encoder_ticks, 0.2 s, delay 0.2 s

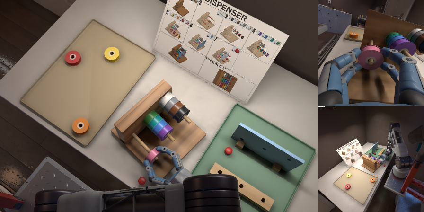R joints 54 52 126 49 84 -105, 602 -89 63, 22 97 -13, 94 -18 28, 41, tips 19 -29 146, 18 28 146, -18 28 146, -18 -28 146. Torso joints 342. Base. Camera 414 -245 1124, 30 22 -93, 57 -82 -1
2661,2640,3483,2603,2999,856,41,19,-29,146,18,28,146,-18,28,146,-18,-28,146,342,0,0,2048

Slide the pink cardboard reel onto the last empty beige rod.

2662,2640,3481,2601,3000,857,44,19,-31,146,18,29,146,-18,29,146,-18,-29,146,342,0,0,2048
